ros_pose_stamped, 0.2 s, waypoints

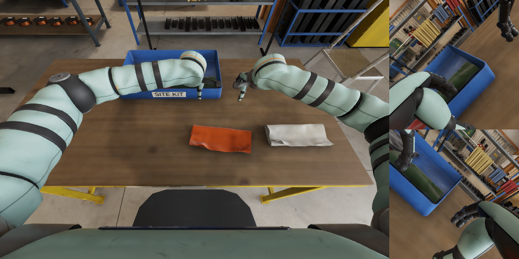R 534 -176 125, 3 8 -100, 100 -1 3, 56, tips 13 5 105, 18 74 105, 3 75 105. L 544 -22 124, 2 -8 -100, -100 6 -2, 59, tips 13 -3 105, 18 -74 105, 3 -75 105. Base. Head 0 55. Camera 100 -1 557, 52 0 -86, 0 -100 0
right_pose: {position: {x: 0.5342, y: -0.1759, z: 0.1250}, orientation: {x: -0.709, y: -0.704, z: -0.037, w: 0.017}}
right_gripper: {position: 0.0562}
right_thumb: {thumb_x: 0.0130, thumb_y: 0.0054, thumb_z: 0.1046}
right_index: {index_x: 0.0177, index_y: 0.0735, index_z: 0.1054}
right_middle: {middle_x: 0.0034, middle_y: 0.0748, middle_z: 0.1049}
left_pose: {position: {x: 0.5444, y: -0.0216, z: 0.1242}, orientation: {x: 0.685, y: -0.728, z: 0.034, w: 0.020}}
left_gripper: {position: 0.0591}
left_thumb: {thumb_x: 0.0129, thumb_y: -0.0028, thumb_z: 0.1045}
left_index: {index_x: 0.0176, index_y: -0.0740, index_z: 0.1054}
left_middle: {middle_x: 0.0033, middle_y: -0.0749, middle_z: 0.1050}
base: {forward: 0.0000, left: 0.0000, turn_left: 0.000}
head: {pan: 0.000, tilt: 0.959}

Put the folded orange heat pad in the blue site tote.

right_pose: {position: {x: 0.5041, y: -0.1869, z: 0.1181}, orientation: {x: -0.715, y: -0.698, z: -0.031, w: 0.017}}
right_gripper: {position: 0.0597}
right_thumb: {thumb_x: 0.0131, thumb_y: 0.0025, thumb_z: 0.1046}
right_index: {index_x: 0.0176, index_y: 0.0754, index_z: 0.1053}
right_middle: {middle_x: 0.0034, middle_y: 0.0753, middle_z: 0.1049}
left_pose: {position: {x: 0.5178, y: -0.0300, z: 0.1177}, orientation: {x: 0.679, y: -0.733, z: 0.031, w: 0.018}}
left_gripper: {position: 0.0540}
left_thumb: {thumb_x: 0.0128, thumb_y: -0.0051, thumb_z: 0.1045}
left_index: {index_x: 0.0175, index_y: -0.0736, index_z: 0.1054}
left_middle: {middle_x: 0.0033, middle_y: -0.0742, middle_z: 0.1049}
base: {forward: 0.0001, left: -0.0001, turn_left: 0.000}
